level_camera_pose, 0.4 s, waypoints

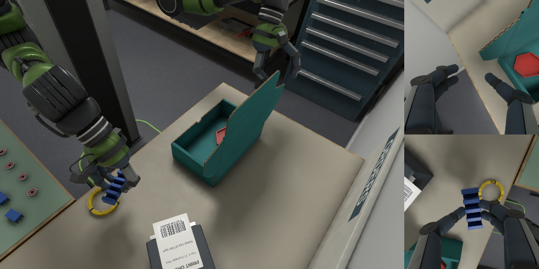R -179 518 267, -4 99 -13, -94 1 34, 23, tips 0 -18 145, 12 20 146, -12 23 146. L 226 452 568, 40 83 -39, -91 32 -25, 48, tips 0 33 145, 12 -32 147, -12 -32 146. Base. Camera 1447, 1 78 62, 100 -2 0
R455630317496599487406501534023t500500500i500500500m500500500 L556613392540583461409532475048t500500500i500500500m500500500 B500500500

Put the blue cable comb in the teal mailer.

R480630331500599486401502515008t500508497i500491497m500493498 Li500499500
